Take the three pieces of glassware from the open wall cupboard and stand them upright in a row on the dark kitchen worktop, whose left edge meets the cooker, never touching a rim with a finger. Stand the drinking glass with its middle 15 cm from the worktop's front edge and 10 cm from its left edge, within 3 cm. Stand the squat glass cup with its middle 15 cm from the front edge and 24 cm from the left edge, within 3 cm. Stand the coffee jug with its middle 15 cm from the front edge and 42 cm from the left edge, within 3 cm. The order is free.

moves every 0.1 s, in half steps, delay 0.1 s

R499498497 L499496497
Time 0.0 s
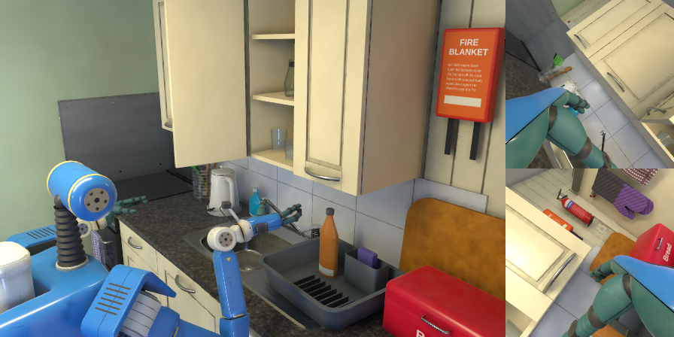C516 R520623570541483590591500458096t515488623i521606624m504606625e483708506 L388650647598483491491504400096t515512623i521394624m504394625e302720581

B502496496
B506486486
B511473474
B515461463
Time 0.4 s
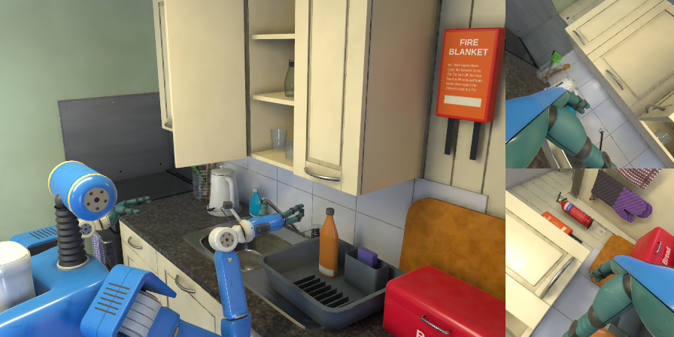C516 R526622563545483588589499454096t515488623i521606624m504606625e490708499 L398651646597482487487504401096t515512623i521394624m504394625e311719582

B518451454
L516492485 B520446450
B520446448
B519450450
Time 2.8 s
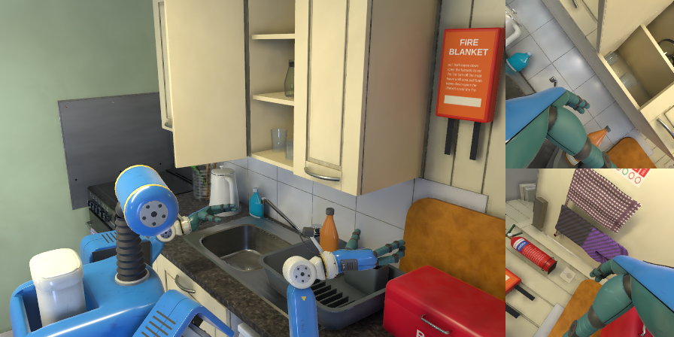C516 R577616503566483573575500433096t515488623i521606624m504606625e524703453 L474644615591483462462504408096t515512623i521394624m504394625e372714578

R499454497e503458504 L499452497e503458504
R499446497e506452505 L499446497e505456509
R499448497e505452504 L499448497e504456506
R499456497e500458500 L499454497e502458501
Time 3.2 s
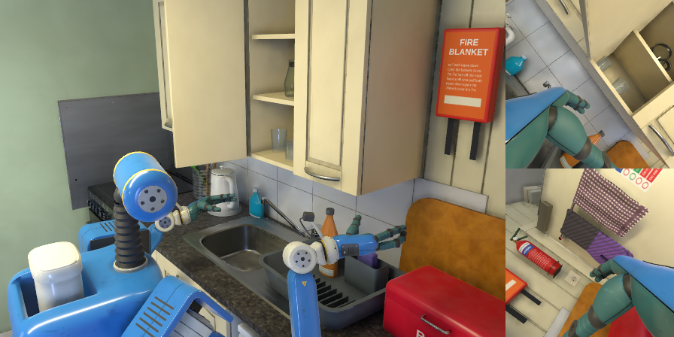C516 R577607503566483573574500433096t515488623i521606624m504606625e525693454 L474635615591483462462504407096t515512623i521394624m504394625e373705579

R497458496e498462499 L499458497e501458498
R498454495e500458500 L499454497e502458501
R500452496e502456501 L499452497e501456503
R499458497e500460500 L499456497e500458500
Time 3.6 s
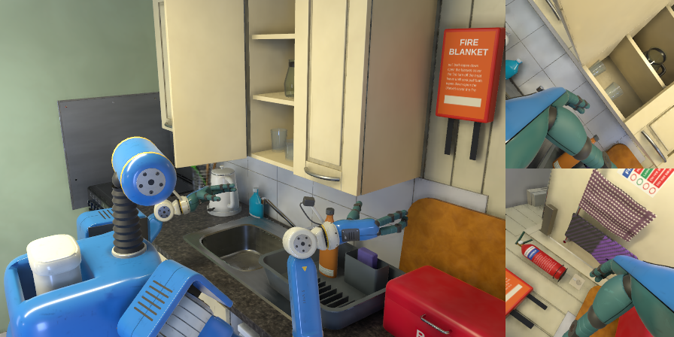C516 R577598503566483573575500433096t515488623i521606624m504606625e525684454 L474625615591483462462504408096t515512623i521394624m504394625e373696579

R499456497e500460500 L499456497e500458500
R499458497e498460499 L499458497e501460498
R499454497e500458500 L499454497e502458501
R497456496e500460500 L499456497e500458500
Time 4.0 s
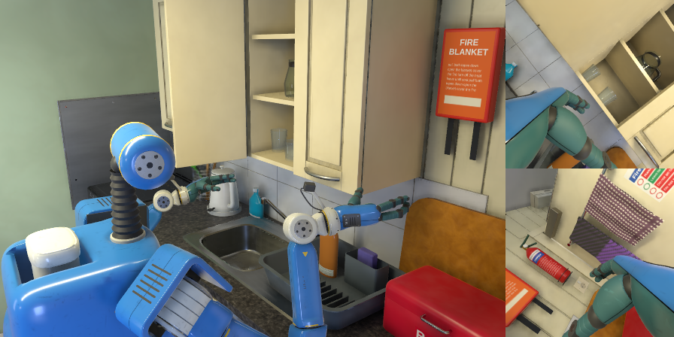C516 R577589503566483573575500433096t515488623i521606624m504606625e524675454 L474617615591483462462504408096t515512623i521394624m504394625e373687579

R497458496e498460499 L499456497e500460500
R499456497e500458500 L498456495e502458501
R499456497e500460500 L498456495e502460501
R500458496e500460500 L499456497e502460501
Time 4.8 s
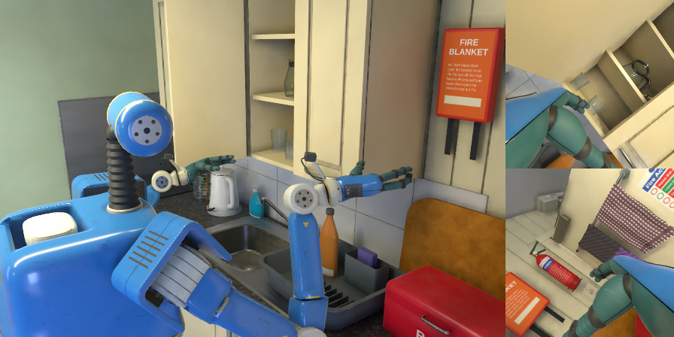C516 R577571503566483573575500433096t515488623i521606624m504606625e524657453 L474599615591483462462504408096t515512623i521394624m504394625e373669579

R499456497e500458500 L497454496e500458500
R499456497e500458500 L497456496e500458500
R499454497e500458500 L499454497e502458501
R497454496e500456500 L499454497e502456501
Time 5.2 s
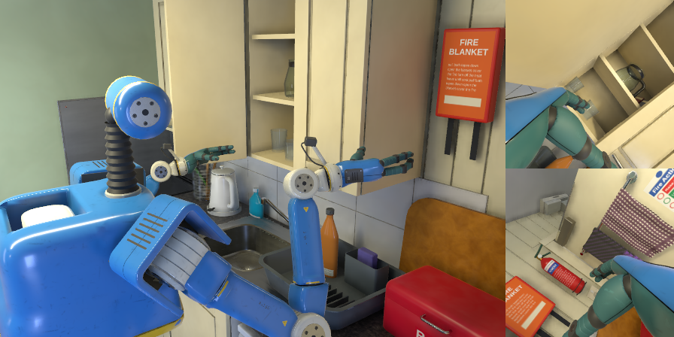C516 R577562503566483573575500433096t515488623i521606624m504606625e524648453 L474590615591483462462504408096t515512623i521394624m504394625e373660579

R498452495e502456501 L499452497e501456503
R498456495e500458500 L499456497e502458501
R499458497e500460500 L500456496e502460501
R499458497e498460499 L498458495e500460500
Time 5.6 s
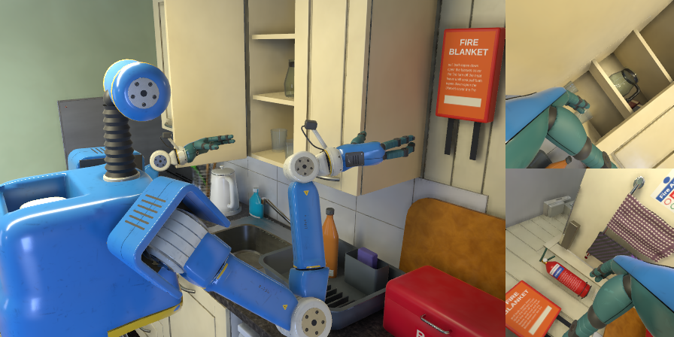C516 R577552503566483573575500433096t515488623i521606624m504606625e524639453 L474580615591483462462504408096t515512623i521394624m504394625e373651579

R499460497e498462499 L497458496e499460497
R498466495e494468495 L499466497e499464493
R497474496e494474495 L499474497e499470493
R499482497e496484498 L497482496e499482497
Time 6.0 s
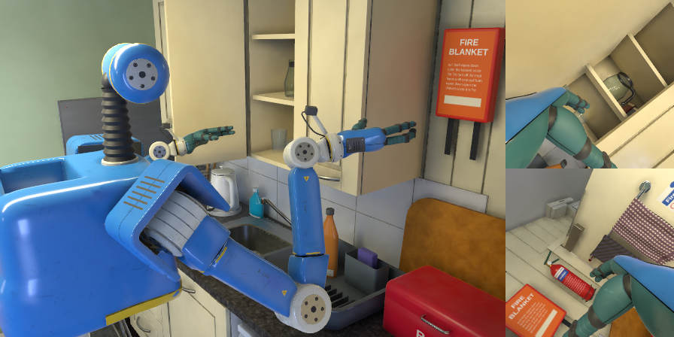C516 R577546503566483573575500433096t515488623i521606624m504606625e523632453 L474574615591483462462504408096t515512623i521394624m504394625e372643578

hold
L499494497
R499496497
hold
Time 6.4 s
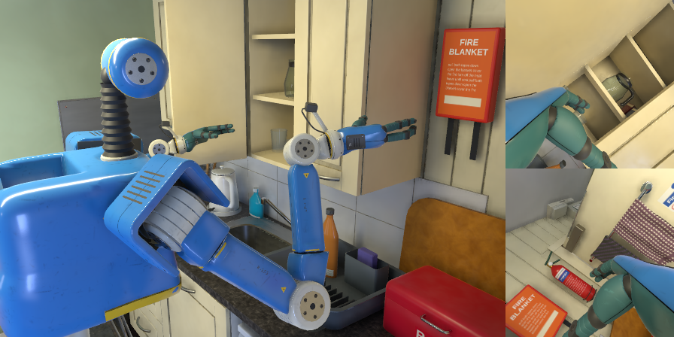C516 R577545503566483573575500433096t515488623i521606624m504606625e523631453 L474573615591483462462504408096t515512623i521394624m504394625e372642578

hold
hold
Lt500502499i500497498m500499499
Lt500509496i500489495m500493497
L499496497t500517491i500482489m500486492
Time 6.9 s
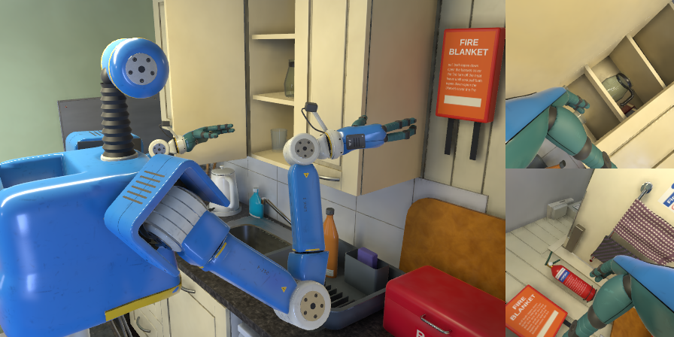C516 R577545503566483573575500433096t515488623i521606624m504606625e523631453 L474573615591483462462504408096t515514622i521394624m504393625e372642578

Lt500519488i500479486m500480486
Lt502515488i500486489m500486489
Lt502509491i500492491m500491492
Lt501504495m500495495
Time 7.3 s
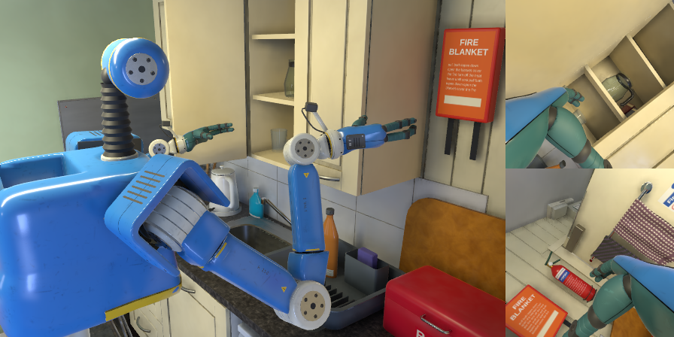C516 R577545503566483573575500433096t515488623i521606624m504606625e523631453 L474573615591483462462504408096t516534610i521373610m504374612e372642578

Lt497502498
R499498497 Lt498501499i500499499
R501516503 L508498502504494502500m500499500
R504542511498502499500 L521498508506486505500
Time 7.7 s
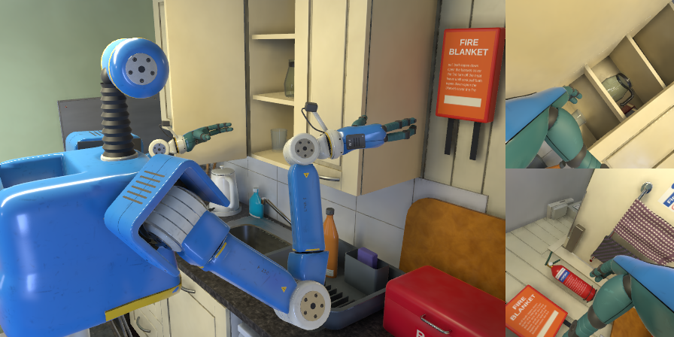C516 R577546503566483573574500433096t515488623i521606624m504606625e523632453 L474573616592484463464505407096t515537606i521370607m504370608e373642578

R507568519e458544480 L532498511509480509500
R506586525497502501500e449550476 L541500515509474513500
R501596525496502500500e442550473 L547500518511472514500
R498602523495502502500e440548472 L549498519510470516500
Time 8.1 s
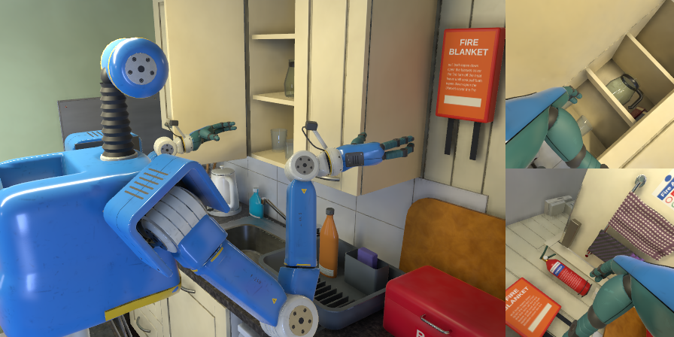C516 R578562508567484573573498432096t515488623i521606624m504606625e512642448 L482574620597492477478509403096t515537606i521370607m504369608e384644581

R492604521494500504500e440544472 L551494519509468518500
R487602518491498505500e440538472 L549492519508468517500
R482602514490498506500e442532468 L549490519507468519500
R479604512489496508500e443528466 L549486519504468520500
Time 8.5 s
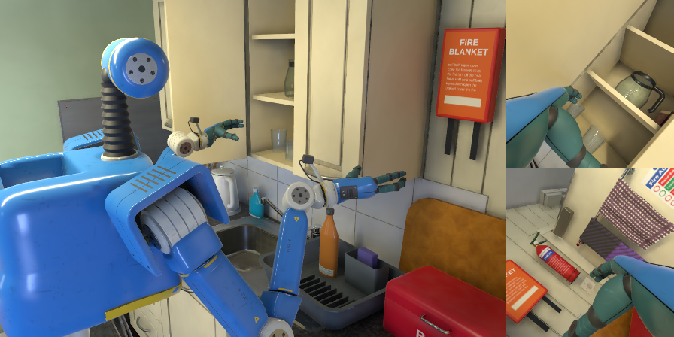C516 R576588514567492574573496432096t515488623i521606624m504606625e499650441 L495574626600507502501514401096t515537606i521370607m504369608e401643585

R473604510487496509500e446524465 L548478516501468521500
R469600505486496511500e448520464 L547474513500468520500
R464600501485494513500e449516463 L545462512497468521500
R461598499482494514500e450512461 L541450511492470521500
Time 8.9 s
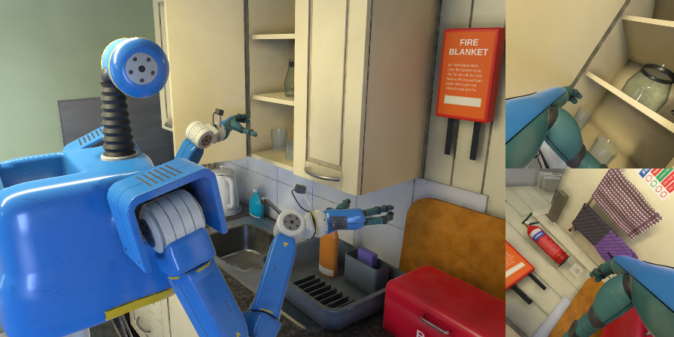C516 R571608516565503576576495435096t515488623i521606624m504606625e487655433 L504571631595520523520515403096t515537606i521370607m504369608e421634592

R457594497482494514500e454508461 L531426506486476516500
R453596496482492516500e456506462 L519404502481482511500
R449592491481492517500e458504462 L506394505482494505500
R445590490478492518500e462500464 L498392510483506499500
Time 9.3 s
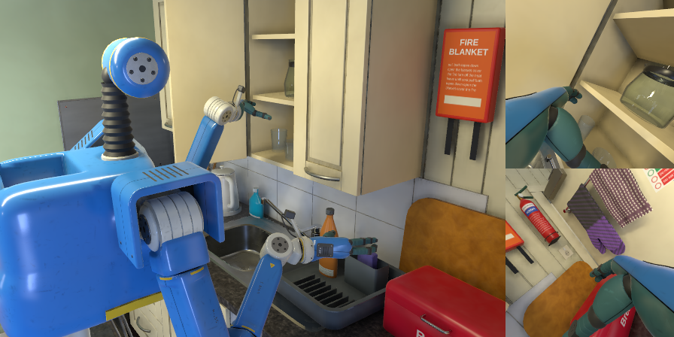C516 R560633515559522577580495440096t515488623i521606624m504606625e477657425 L510552633588533534534506406096t515537606i521370607m504369608e441613598

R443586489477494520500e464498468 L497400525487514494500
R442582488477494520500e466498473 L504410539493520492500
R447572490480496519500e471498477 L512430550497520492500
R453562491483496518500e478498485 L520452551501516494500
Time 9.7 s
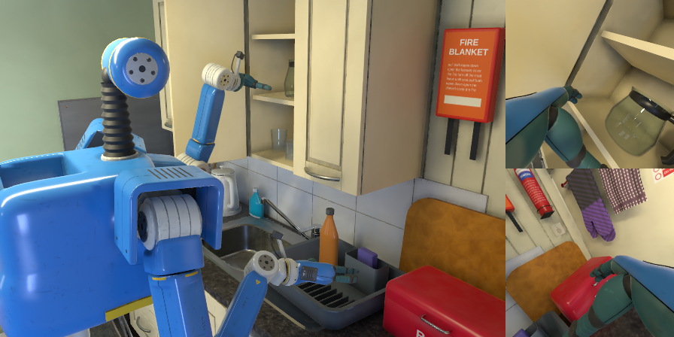C516 R549650513552541575583497444096t515488623i521606624m504606625e469656419 L511534639592532521523498403096t515537606i521370607m504369608e447597602

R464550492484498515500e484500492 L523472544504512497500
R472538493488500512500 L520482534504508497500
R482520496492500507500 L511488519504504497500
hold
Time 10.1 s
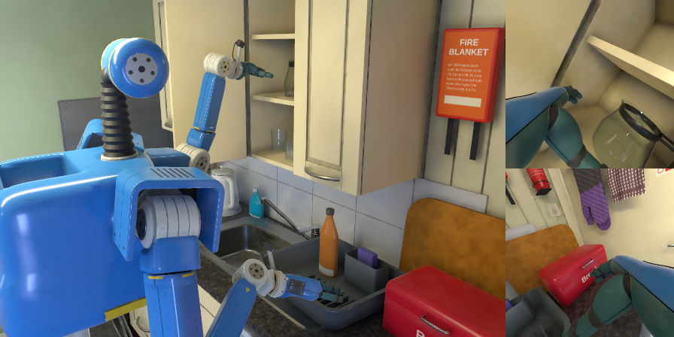C516 R541661511547554570583500444096t515488623i521606624m504606625e465656417 L516529648595530514514499401096t515537606i521370607m504369608e447593603

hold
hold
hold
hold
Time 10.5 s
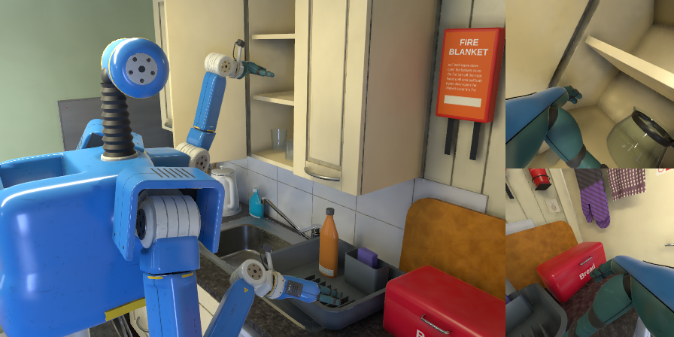C516 R541661511547554570583500445096t515488623i521606624m504606625e465656417 L516529648595529514515500401096t515537606i521370607m504369608e447593603

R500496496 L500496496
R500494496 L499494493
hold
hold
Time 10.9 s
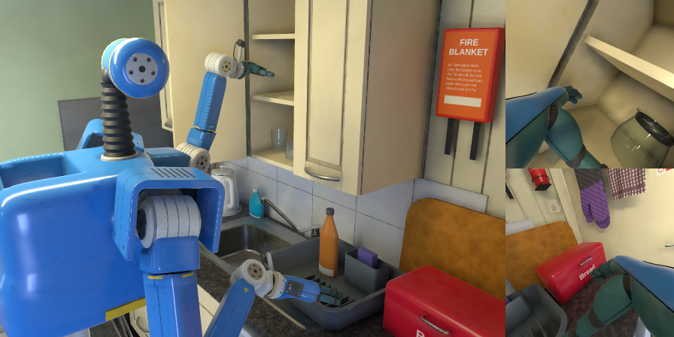C516 R541661511547554570583499445096t515488623i521606624m504606625e465656417 L516529648595529514515500401096t515537606i521370607m504369608e447593603

hold
L520500500500502496500
R499498497 L541502506502502492500
L554502508502502490500
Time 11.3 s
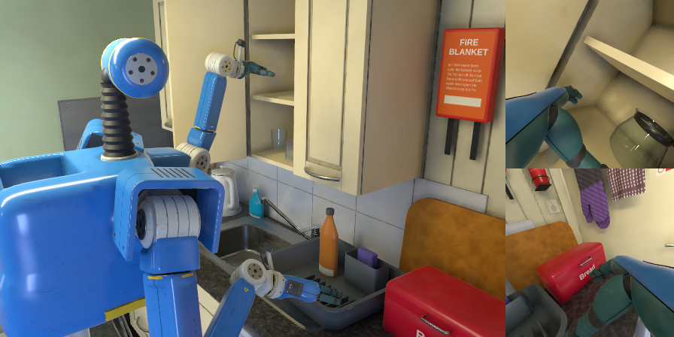C516 R541661511547554570583499445096t515488623i521606624m504606625e465656417 L519529648595527513514499401096t515537606i521370607m504369608e449593601

L557502509502504487500
L556502509502504487500
L554502508501504489500
L555502506502504490500
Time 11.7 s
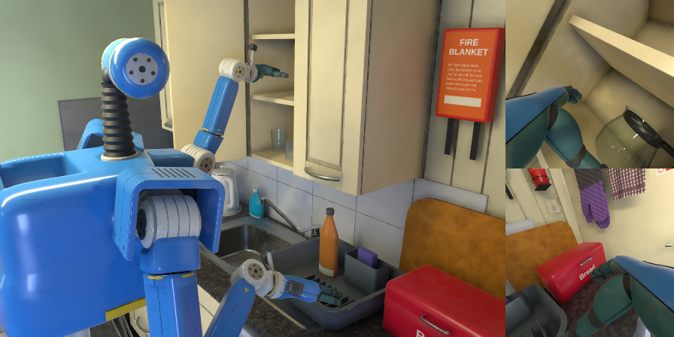C516 R542661511547554570583500445096t515488623i521606624m504606625e465656417 L532530651598519511511500401096t515537606i521370607m504369608e453593598

L557502507502502490500
L557502507501502489500
L557500505500502491500
L557500505501502494500
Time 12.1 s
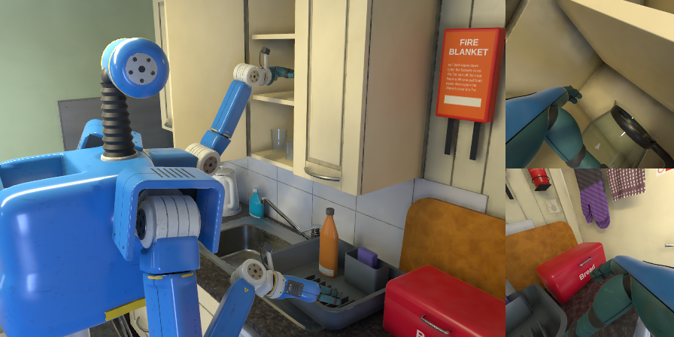C516 R541661511547554570583500445096t515488623i521606624m504606625e465656417 L544531653599512508508499400096t515537606i521370607m504369608e458591595

L557500505501502494500
L554500503501502494500
L548500501
L538496500
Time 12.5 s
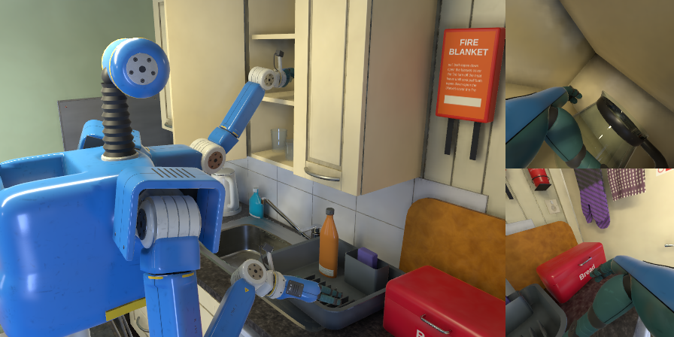C516 R542661511547554570583500445096t515488623i521606624m504606625e465656417 L557531655599508507507500400096t515537606i521370607m504369608e463585592

L527496499501500498500
L513496500
hold
hold
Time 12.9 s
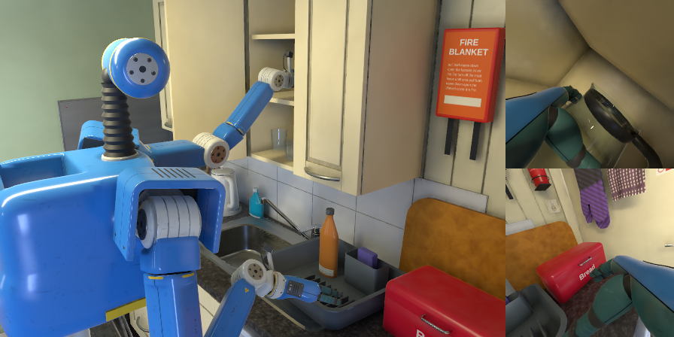C516 R542661511547554570583500445096t515488623i521606624m504606625e465656417 L563531655599508507507500400096t515537606i521370607m504369608e464582590

Lt500496505i500505505m500506505
L496498498t500495505
Lm500506505
Lt500496503i500505504m500505504
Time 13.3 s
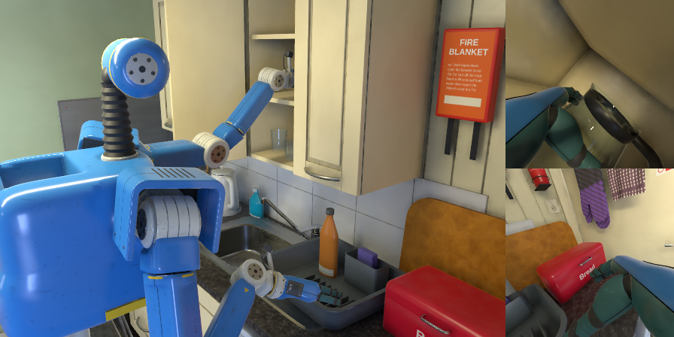C516 R541661511547554570583500445096t515488623i521606624m504606625e465656417 L563531655599508507507500400096t515533611i521375611m504375613e464582590

Lt500497502i500505504m500505504
Lt500497502i500505504m500505504
Lt500497502i500505504m500505504
Lt500497502i500505504m500505504
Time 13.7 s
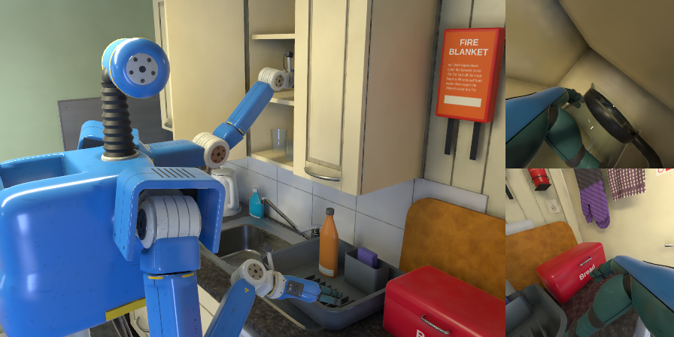C516 R542661511547554570583500445096t515488623i521606624m504606625e465656417 L563531655599508507507500400096t515528614i521381616m504381618e464582590

Lt500497502i500506504m500506504
Lt500497502i500507504m500506503
Lt500496502i500507504m500501500
Lt500496502i500506503
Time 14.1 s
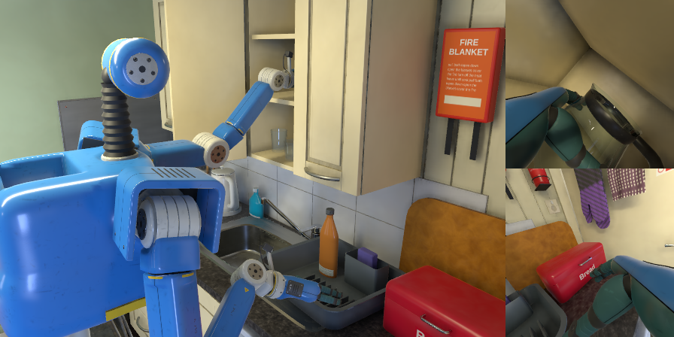C516 R541661511547554570583500445096t515488623i521606624m504606625e465656417 L562531656599508507507500400096t515523617i521388621m504385621e464582590

Lt500495503i500501500
Li500499499
Lt500496502
Lt500496502
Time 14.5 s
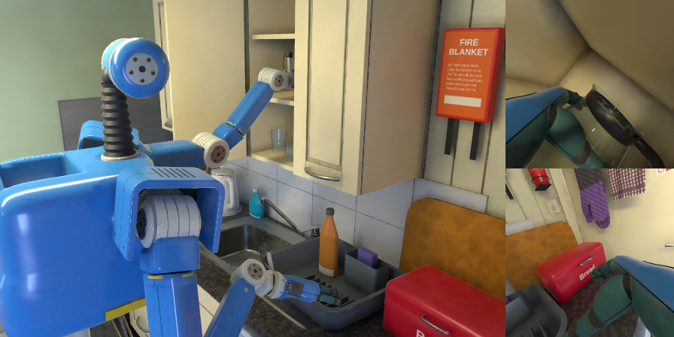C516 R542661511547554570583500445096t515488623i521606624m504606625e465656417 L563531655599508507507500400096t515519620i521388620m504385621e464582590

Lt500495503
Lt500498501m500501500
Lt501489503i500508503m500505501
Lt501476504i499517505m500510502
Lt501468504i499523505m500514502
Lt500470504i499521505m500513502
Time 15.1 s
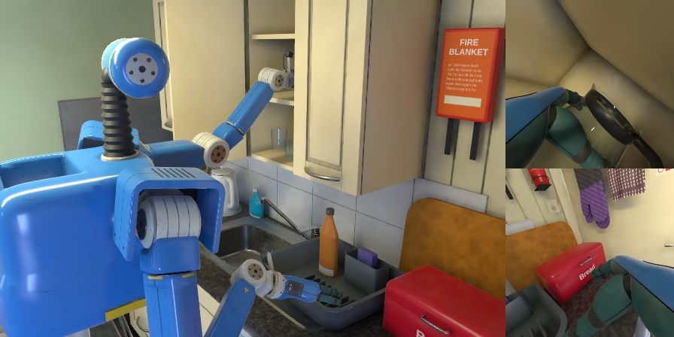C516 R541661511547554570583500445096t515488623i521606624m504606625e465656417 L563531655599508507507500400096t515514621i521391621m504387621e464582590

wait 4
L497486496
L492474498
L478470505
L458472509
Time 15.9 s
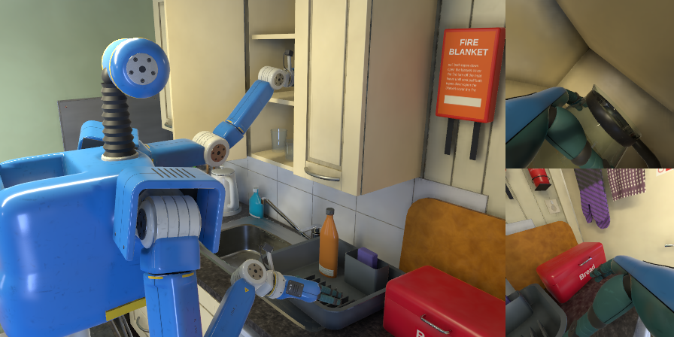C516 R542661511547554570583500445096t515488623i521606624m504606625e465656417 L562529656599508507507500400096t513514621i521391622m504387621e464580591

L438480508e475516526
L426486503
L416492491
L406492478t504472503m501514503
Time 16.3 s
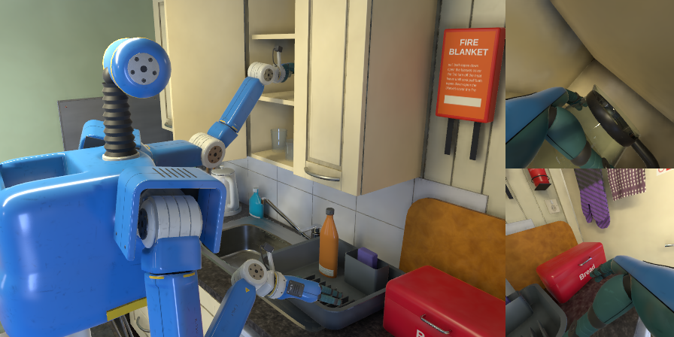C516 R542661511547554570583500445096t515488623i521606624m504606625e465656417 L550526657599508507507500400096t513513622i521390621m504386620e458587596

L402494465500500500500
L399494452
L401494442
L404492437
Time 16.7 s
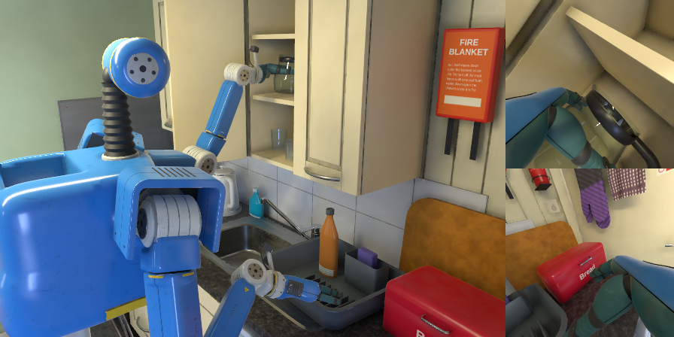C516 R542661511547554570583500445096t515488623i521606624m504606625e465656417 L529527650599508507507500400096t514512622i521389621m504385620e451599599

L406492436e471530510
L408494432t502474503i499522505m500515503e471526510
L409496430
L415502431
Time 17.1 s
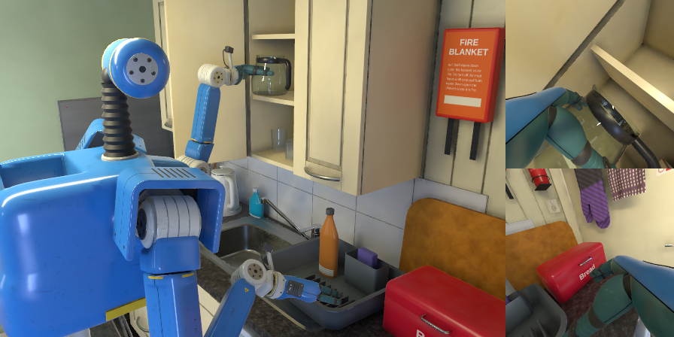C516 R541661511547554570583500445096t515488623i521606624m504606625e465656417 L509526637599508507507500400096t514512622i521389621m504385620e445605600

L443536442
L474572457
L501596474
L515602483e461594455
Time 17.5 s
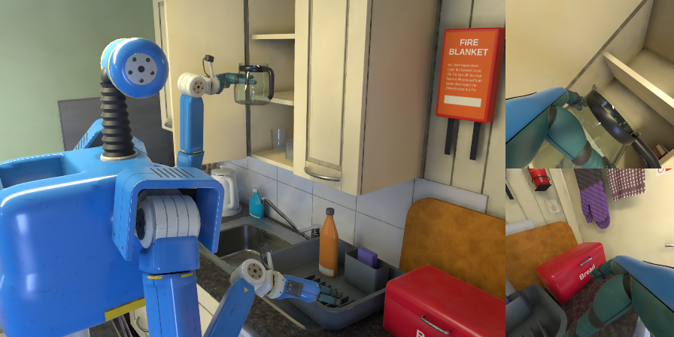C516 R541661511547554570583500445096t515488623i521606624m504606625e465656417 L499537626599508507507500400096t515512622i521389621m503386621e439619596

L521604488e455590450
L519604487e454586443
L515600483498498499500e455580437
L513600482
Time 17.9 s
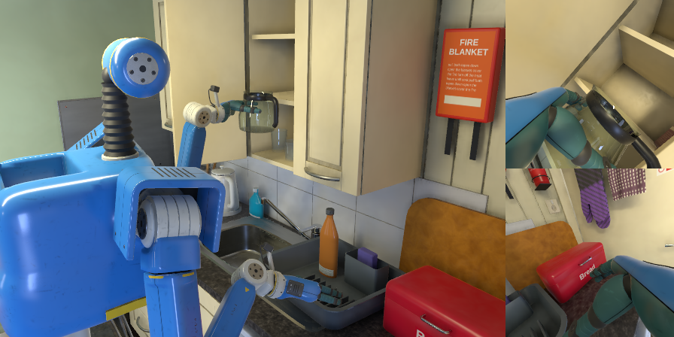C516 R542661511547554570583500445096t515488623i521606624m504606625e465656417 L504561625599508507507500400096t514512622i521389621m503386621e429638583

L511600481500500500500
L510604478
L507602477e439552432
L503602475e422540450
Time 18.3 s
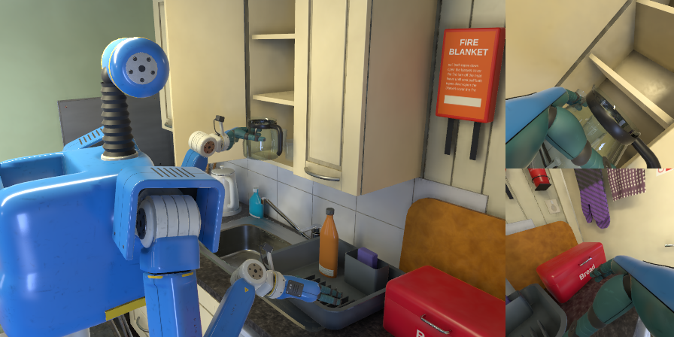C516 R542661511547554570583500445096t515488623i521606624m504606625e465656417 L506584621599508508508500400096t514512622i521389621m503386621e418651568

L498602472t502475503m501516503e418532453
L492602470e418524454
L488598465e424520451
L485600462e426514452
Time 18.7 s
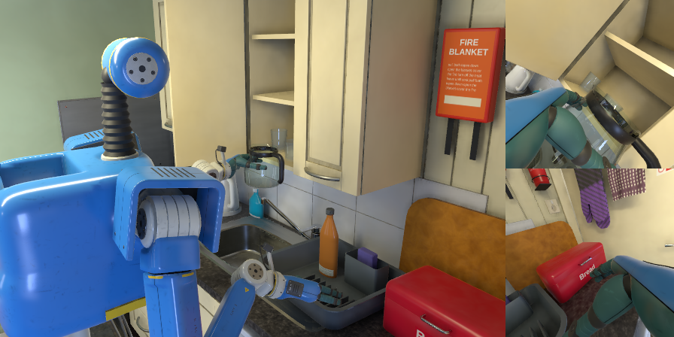C516 R542661511547554570583500445096t515488623i521606624m504606625e465656417 L506607615599508508508500400096t515512622i521389621m504386621e400657557

L482596458e433510444
L480594457e434504449
L475590455e435498454
L472584456e443496453
